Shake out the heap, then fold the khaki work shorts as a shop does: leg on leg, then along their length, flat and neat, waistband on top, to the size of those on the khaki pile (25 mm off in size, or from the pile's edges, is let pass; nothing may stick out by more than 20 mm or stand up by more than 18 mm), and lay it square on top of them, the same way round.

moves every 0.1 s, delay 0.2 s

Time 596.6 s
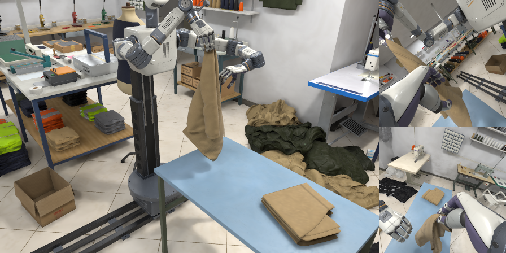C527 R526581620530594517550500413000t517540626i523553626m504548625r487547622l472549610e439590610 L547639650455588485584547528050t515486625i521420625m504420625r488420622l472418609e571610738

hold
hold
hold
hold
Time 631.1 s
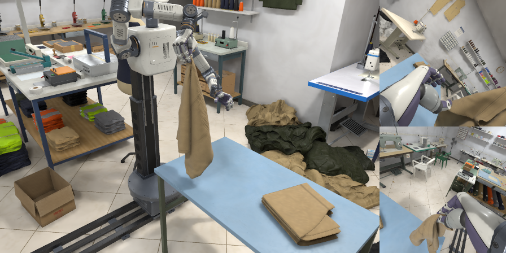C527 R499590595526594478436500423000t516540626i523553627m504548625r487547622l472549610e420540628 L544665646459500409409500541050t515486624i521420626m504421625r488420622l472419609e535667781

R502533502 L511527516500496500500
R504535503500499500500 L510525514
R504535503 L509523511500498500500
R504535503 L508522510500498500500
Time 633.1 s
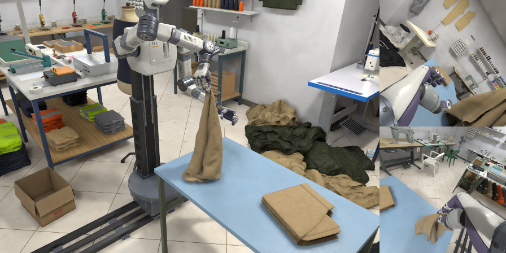C527 R524635616528594481443500418000t516540626i523553627m504548625r487547622l472549610e450561626 L556697662474500403403500526050t515486624i521420626m504421625r488420622l472419609e492682775

R506500506
R502499502
hold
hold
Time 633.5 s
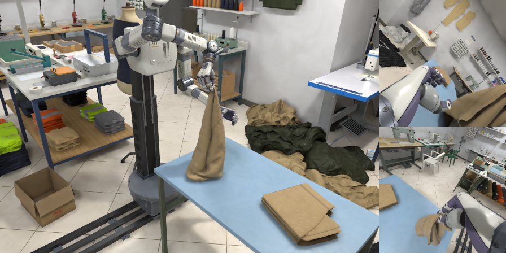C527 R528635620528594481443500418000t516540626i523553627m504548625r487547622l472549610e455562629 L556697662474500403403500526050t515486624i521420626m504421625r488420622l472419609e492682774

hold
hold
hold
hold
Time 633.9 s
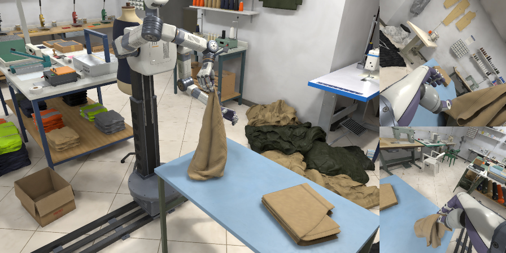C527 R528635620528594481443500418000t516540626i523553627m504548625r487547622l472549610e455562629 L556697662474500403403500526050t515486624i521420626m504421625r488420622l472419609e492682774

hold
hold
hold
hold
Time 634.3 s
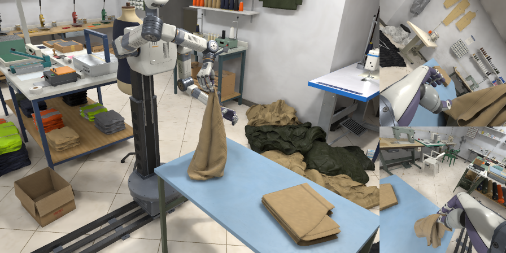C527 R528635620528594481443500418000t516540626i523553627m504548625r487547622l472549610e455562629 L556697662474500403403500526050t515486624i521420626m504421625r488420622l472419609e492682774

hold
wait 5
R501499500500501500500
R501500499500503500500
R502500497500505500500
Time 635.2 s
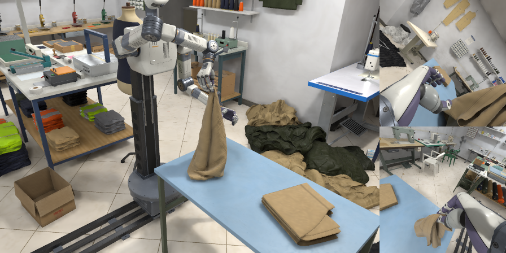C527 R528635619528594481443500418000t516540626i523553627m504548625r487547622l472549610e455562629 L556697662474500403403500526050t515486624i521420626m504421625r488420622l472419609e492682774

R503501496500507500500
R504501495500508500500
R504502494500510500500
R504502494500510500500e510513502
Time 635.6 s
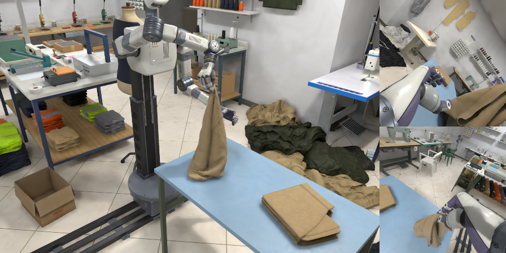C527 R529635618527594479439500421000t516540626i523553627m504548625r487547622l472549610e456563630 L556697662474500403403500526050t515486624i521420626m504421625r488420622l472419609e492682774

R504502493500511500500e509519499
R504501493501511500500e509522497
R504501493501511500500e510523498
R505501494500510500500e510522500
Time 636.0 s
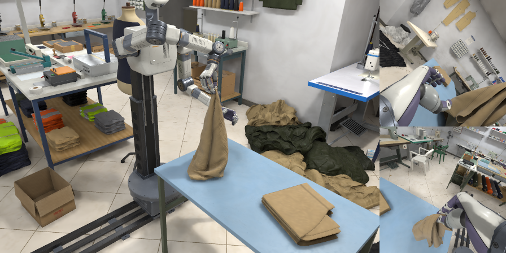C527 R530636616524594476429500430000t516540626i523553627m504548625r487547622l472549610e460568631 L556697662474500403403500526050t515486624i521420626m504421625r488420622l472419609e492682774

R505502494500510500500e510523501
R505502494500511500500e511522503
R504502493500511500500e511521504
R504502493500511501500e510522506
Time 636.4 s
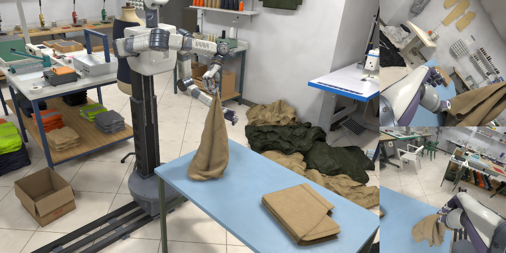C527 R532637613520594474420500441000t516540626i523553627m504548625r487547622l472549610e464577631 L556697662474500403403500526050t515486624i521420626m504421625r488420622l472419609e492682775

R504502493500511500500e511521507
R504502494500511500500
R504502494500510500500
R504501495500509500500
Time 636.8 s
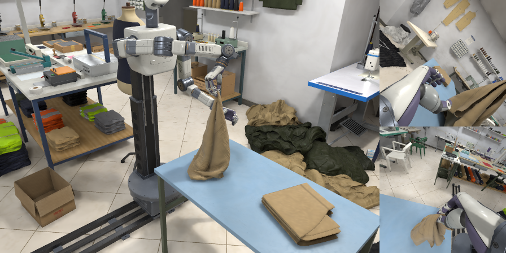C527 R533638611515595472413500452000t516540626i523553627m504548625r487547622l472549610e468585633 L556697662474500403403500526050t515486624i521420626m504421625r488420622l472419609e492682775

R504500495500508500500
R503500496500506500500
R501500497500505500500
R500500499
